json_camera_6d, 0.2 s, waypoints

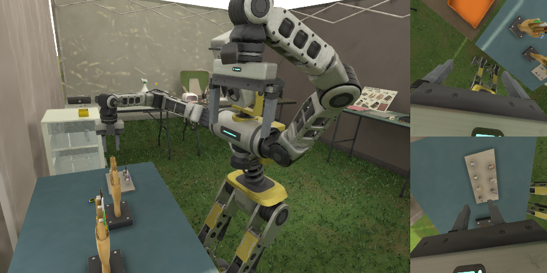R -411 51 1063, -6 94 33, 90 -10 43, 40. L 66 -25 487, -6 94 33, -78 -25 58, 110. Base. Camera 612, 5 -94 -33
{"right": {"position": [-0.411, 0.051, 1.063], "rotation": [-0.442, -0.320, 0.838, 0.895, -0.097, 0.435], "gripper": 0.040}, "left": {"position": [0.066, -0.025, 0.487], "rotation": [-0.629, 0.224, -0.745, -0.775, -0.251, 0.579], "gripper": 0.110}, "base": [0.000, 0.000, 0.000]}

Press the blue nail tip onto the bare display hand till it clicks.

{"right": {"position": [-0.429, 0.068, 1.109], "rotation": [-0.440, -0.323, 0.838, 0.896, -0.097, 0.433], "gripper": 0.040}, "left": {"position": [0.066, -0.026, 0.487], "rotation": [-0.629, 0.223, -0.745, -0.775, -0.251, 0.580], "gripper": 0.110}, "base": [0.000, 0.000, 0.000]}
